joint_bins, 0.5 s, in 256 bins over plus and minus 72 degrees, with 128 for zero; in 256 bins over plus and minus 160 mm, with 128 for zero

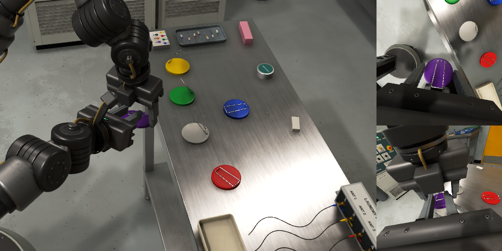R joints 97 -10 -83 78 -29 5 -86, 470 329 168, -2 93 -38, 100 3 1, 25. L joints -31 146 41 109 -73 38 60, 470 357 140, 0 9 -100, 100 3 0, 68. Torso joints 556. Camera 922 -295 948, -31 61 -73, 87 50 5

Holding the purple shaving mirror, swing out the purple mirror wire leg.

111 129 131 131 153 122 113 0 128 128 128 128 128 128 128 135 128
